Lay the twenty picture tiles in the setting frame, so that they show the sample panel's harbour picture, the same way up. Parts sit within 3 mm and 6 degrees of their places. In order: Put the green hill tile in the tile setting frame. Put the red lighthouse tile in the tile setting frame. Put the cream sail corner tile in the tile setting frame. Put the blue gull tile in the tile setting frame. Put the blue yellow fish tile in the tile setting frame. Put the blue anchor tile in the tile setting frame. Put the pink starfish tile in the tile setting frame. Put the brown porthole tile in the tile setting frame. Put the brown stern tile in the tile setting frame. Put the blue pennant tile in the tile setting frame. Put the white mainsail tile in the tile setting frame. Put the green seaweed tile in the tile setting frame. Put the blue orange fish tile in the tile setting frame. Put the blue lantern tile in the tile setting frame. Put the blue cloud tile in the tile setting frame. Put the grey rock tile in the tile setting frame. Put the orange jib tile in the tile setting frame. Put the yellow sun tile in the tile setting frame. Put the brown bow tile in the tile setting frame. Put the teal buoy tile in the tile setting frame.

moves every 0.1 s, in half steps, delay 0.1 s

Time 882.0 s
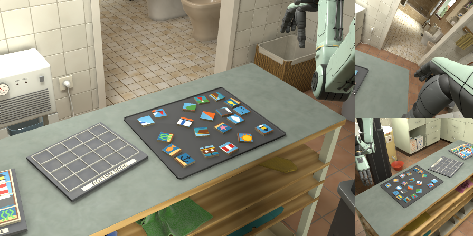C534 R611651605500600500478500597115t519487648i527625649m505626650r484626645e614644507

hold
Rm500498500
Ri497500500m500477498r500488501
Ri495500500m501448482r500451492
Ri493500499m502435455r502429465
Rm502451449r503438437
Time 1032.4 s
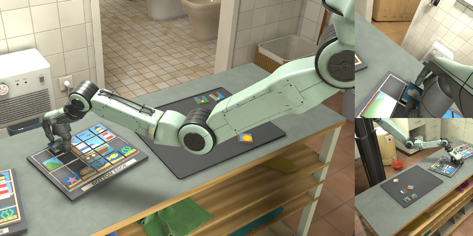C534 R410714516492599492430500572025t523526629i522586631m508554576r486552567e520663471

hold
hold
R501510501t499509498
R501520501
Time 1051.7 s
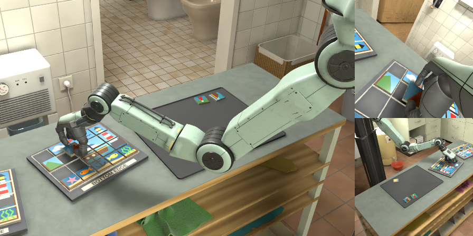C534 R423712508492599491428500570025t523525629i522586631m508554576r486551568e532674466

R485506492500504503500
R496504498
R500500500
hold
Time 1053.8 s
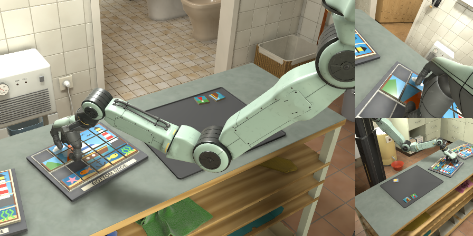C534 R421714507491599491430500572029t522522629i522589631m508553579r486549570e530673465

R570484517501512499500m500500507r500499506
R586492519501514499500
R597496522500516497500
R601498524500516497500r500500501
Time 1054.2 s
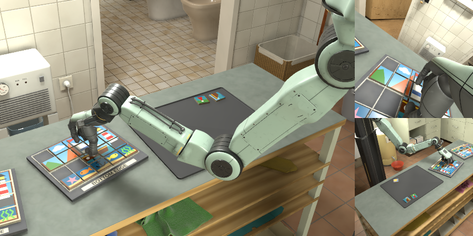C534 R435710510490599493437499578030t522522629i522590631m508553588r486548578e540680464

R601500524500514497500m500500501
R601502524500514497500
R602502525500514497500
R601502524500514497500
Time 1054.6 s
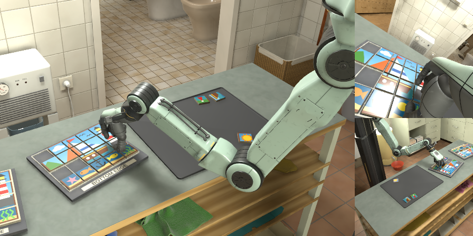C534 R457710515490599494447500585030t522522629i522590631m508553589r486548579e554687461

R599502525500516497500
R601502524502516496500
R601500524502514496500
R601500524500514497500
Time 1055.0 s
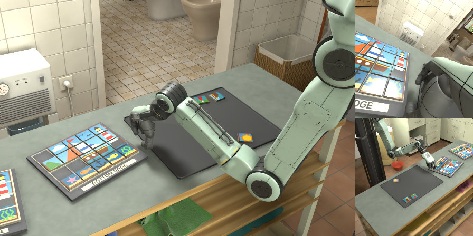C534 R480710521491599496457500590030t522522629i522590631m508553589r486548579e568691457

R601502524500516497500
R601502524500516497500
R601502524500514497500
R601502524500514497500
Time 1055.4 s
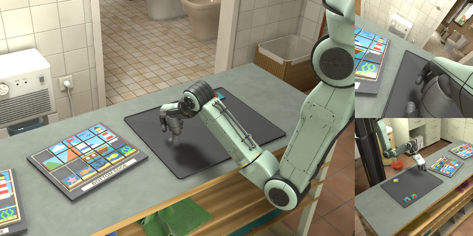C534 R502710526491600497467500594030t522522629i522590631m508553589r486548579e580693452

R601500524502516496500
R601500524502516496500
R601502524500514497500
R599502525500514497500
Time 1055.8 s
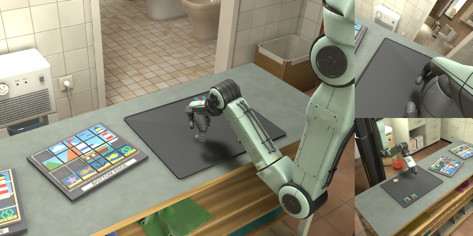C534 R525710531492600498478500598030t522522629i522590631m508553589r486548579e588694445

R599502525502516496500
R601504524502516496500
R598510524500516497500
R591516522500516497500
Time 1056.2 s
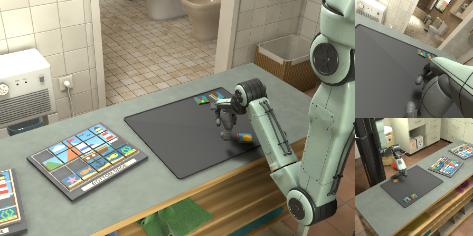C534 R547710536493600499489500599030t522522629i522590631m508553589r486548579e591694439

R577522519500514497500
R557526515502512496500
R539528510502510496500
R518526505
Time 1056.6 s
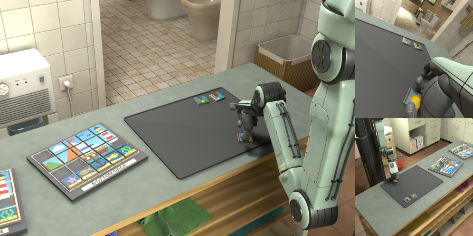C534 R564714540494600500499500600030t522522629i522590631m508553589r486548579e591694434

R504522502
R500516500
R500512500
hold
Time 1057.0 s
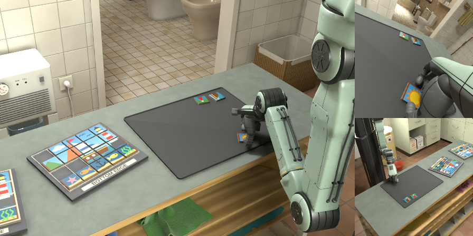C534 R566719541495600500502500600030t522522629i522590631m508553589r486548579e591693432

hold
R500500500
hold
Rt500502500i500498500
R499500499t500505500i500495500
R497502500
Rt500503499i501495500
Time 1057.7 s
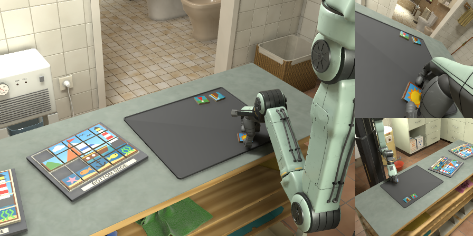C534 R566720541495600500502500600027t522524629i522588631m508553589r486548579e592693432

Rt500500499i500499500
Rt500504499i501496499m500500499r500500499
R500498500t500507498i501494498m500499496r500500496
R499486499t500509498i501492497
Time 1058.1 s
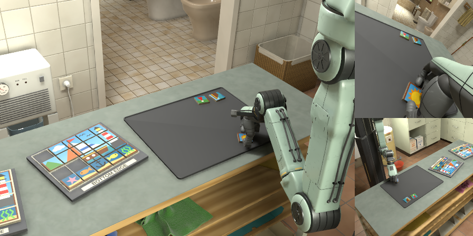C534 R566720541495600500502500600025t522525629i522586631m508553589r486548579e592693432

R497474500m500500496r500500496
R485466498500496500500t500510497i501491497m500500496r500500497
R469464493500492500500m500500496r500500497
R447470489500490500500t501510497m500500496r500501497
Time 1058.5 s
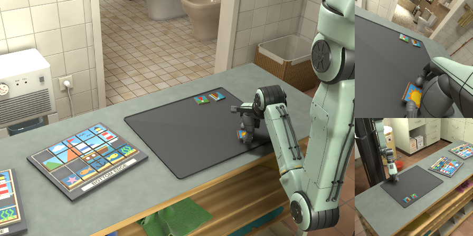C534 R564715540495600500500500600025t522525629i522586631m508552584r486548574e591694434

R427478486499488501500m500500496r500501497
R410486482499486501500
R400492480500486500500m500500496r500501497
R396496479500486500500
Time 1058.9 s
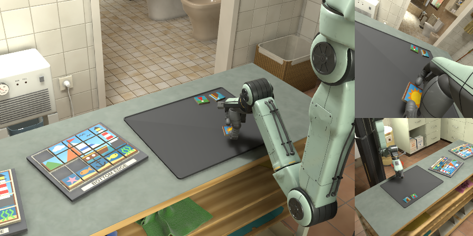C534 R549710537495600500492500600025t523525629i522586631m508552579r486549571e591694439

R395498477499486501500
R395500477499486501500m500502499r500502498
R395500480500486503500
R395500480500486503500
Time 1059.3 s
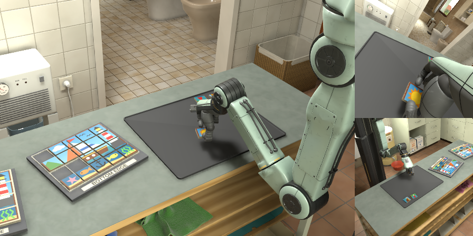C534 R526710532496600499481500598025t523525629i522586631m508553576r486551568e587694446

R395500477499486501500
R395500477499486501500
R396500479499486501500
R396500479500486503500
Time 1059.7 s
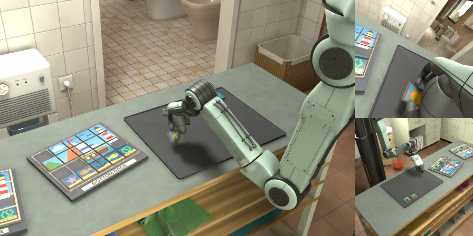C534 R502710528496600499471500596026t523525629i522586631m508554576r486552567e577693454

R396500479500486503500
R397500480499486501500
R396498482499486501500
R395498480500486503500
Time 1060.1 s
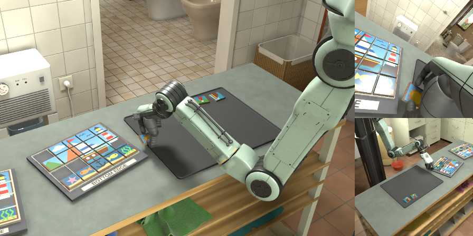C534 R479710523496600498461501592026t523525629i522586631m508554576r486552567e564690459

R396500479501486501500
R396500479501486501500
R395498480500486503500
R396498482500486503500
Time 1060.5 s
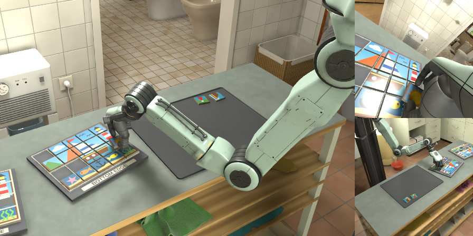C534 R456710518497600498452500588026t523525629i522586631m508554576r486552567e549685462

R397500480500488503500
R397500480500488503500
R396500479500486503500
R397502480501486501500
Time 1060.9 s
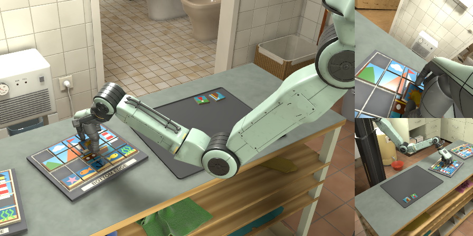C534 R433710513496600497443501582026t523525629i522586631m508554576r486552567e534676464

R402504482501486501500
R413506485500488503500
R424510488500488503500
R441512492500490503500
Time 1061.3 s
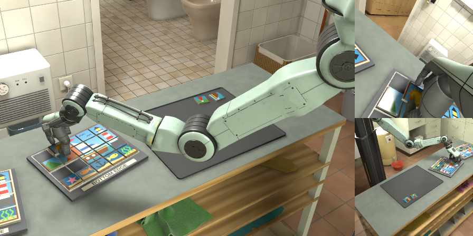C534 R411711508497600497435501576026t523525629i522586631m508554576r486552567e518662466

R456512494500492503500
R476510498500494503500
hold
hold
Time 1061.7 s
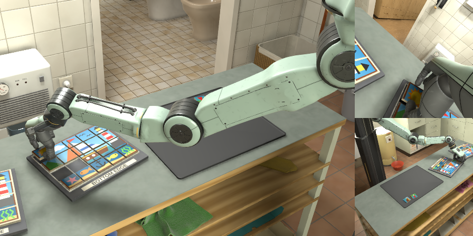C534 R401714506497600496430501571026t523525629i522586631m508554576r486552567e510653467

hold
hold
hold
R499510501
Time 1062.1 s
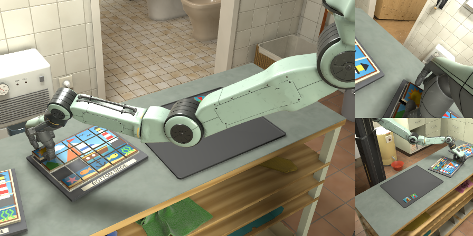C534 R401714507496600496430500571026t523525629i522586631m508554576r486552567e510653467

R499518501
R501516501
R500512500
hold
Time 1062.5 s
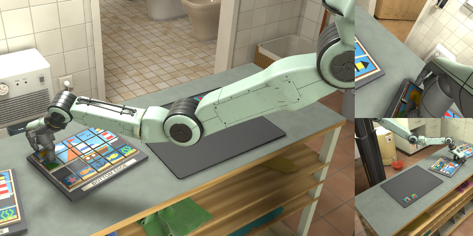C534 R401716507496600496430500571026t523525629i522586631m508554576r486552567e510653467

R500500500
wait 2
Rt500505499i501495499
R500498500t499500500i500499500
Rt500499500i500501500
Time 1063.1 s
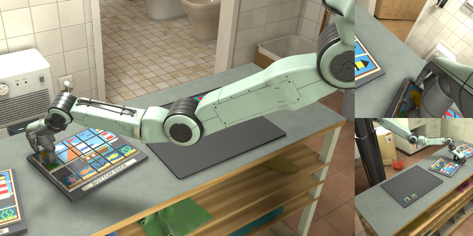C534 R401717507496600496430500571026t523525629i522586631m508554576r486552567e510653467

R500498500
R500490500t500498500i500502500
R503480500t499497500i499504499m500499505r500498504
R512476508m500500507r500497508
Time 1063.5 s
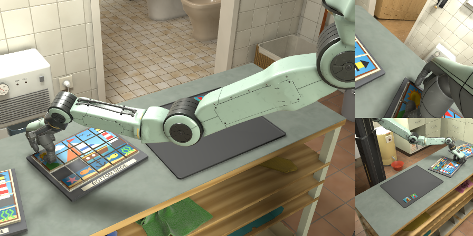C534 R401716507496600496430500571027t523524629i522587631m508554576r486552567e510653467

R526476519499500501500t500499499m500500507r500497509
R545480532499502501500t500500499m500500507r500498508
R562486544497502500500m500499506
R576492553496502501500m500499505r500500503
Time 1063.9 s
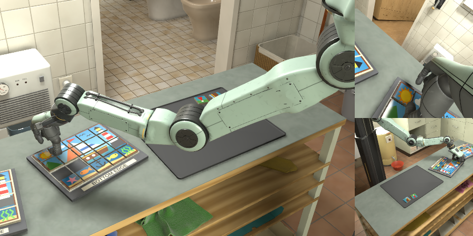C534 R406711511495600496430500572031t522522629i522590630m508554584r486549576e515659468

R584496559497504503500
R587500562
R587500562499502501500
R588500560496502501500
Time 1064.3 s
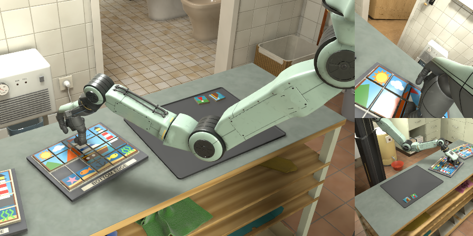C534 R424710523493600494432500573030t522522628i522590630m508553589r486549579e529670472

R588502560496504501500
R587502562
R585500560499502501500
R585500560499502501500
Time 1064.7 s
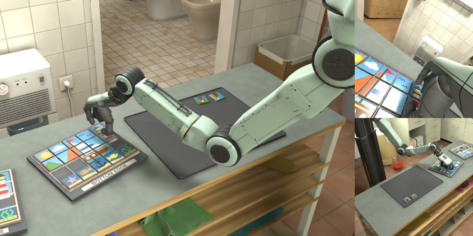C534 R443710536491599493433500575030t522522628i522590630m508553589r486549579e541677476

R587502562497504500500
R588502560497504500500
R588500560499502501500
R585500560499502501500
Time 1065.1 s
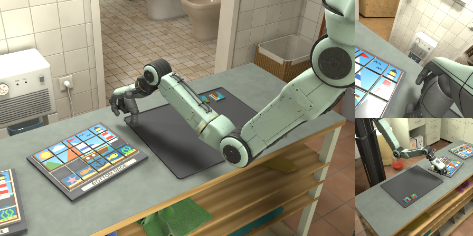C534 R463710550490599491435500576030t522522628i522590630m508553589r486549579e552681479

R585500560497504503500
R587500559
R587500559499502501500
R587500562499502501500
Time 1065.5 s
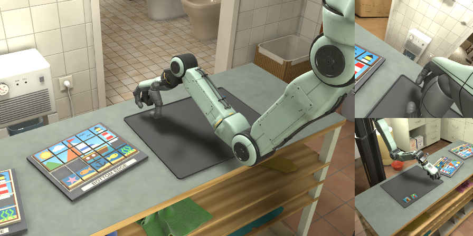C534 R482710563487599490437500577030t522522628i522590630m508553589r486549579e560682483

R585500560499504501500
R585500560499504501500
R587500559499502501500
R587500559497502503500
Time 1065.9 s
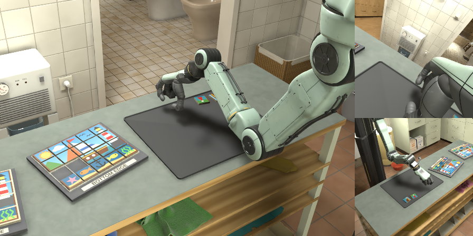C534 R502710576485598489438500579030t522522628i522590630m508553589r486549579e568682488

R588500560497504503500
R587500562
R585500560499502501500
R587504559499504501500
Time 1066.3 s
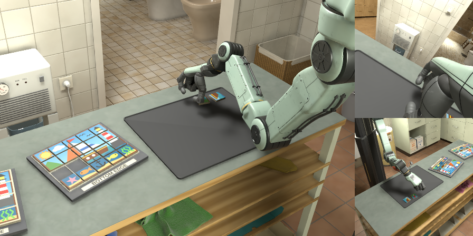C534 R521710590483598487440500580030t522522628i522590630m508553589r486549579e575679496

R585510557499504501500
R579516553499504501500
R566520545
R548524535500502500500
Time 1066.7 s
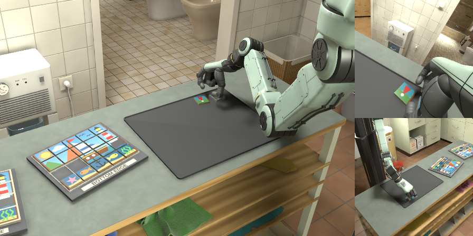C534 R540712602481597486442500581030t522522628i522590630m508553589r486549579e582674505

R532524523501502501500
R517524509500502500500
R506520503
R500516500
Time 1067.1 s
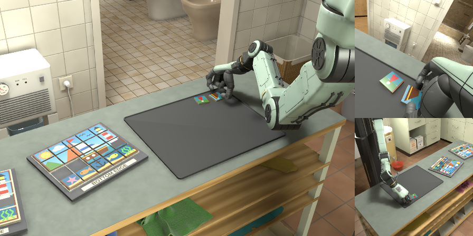C534 R548717608480597485442500582030t522522628i522590630m508553589r486549579e585672508

R499512499
hold
hold
hold
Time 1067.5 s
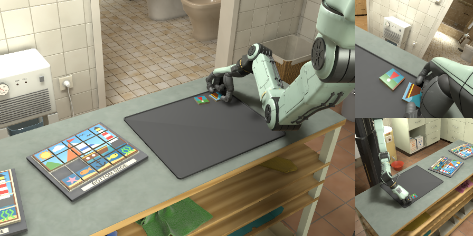C534 R548720608480597486443501582030t522522628i522590630m508553589r486549579e585672508

R497500500t500504500i500496500
Rt500505500i500495500
R499500499
Rt500503500i500495500
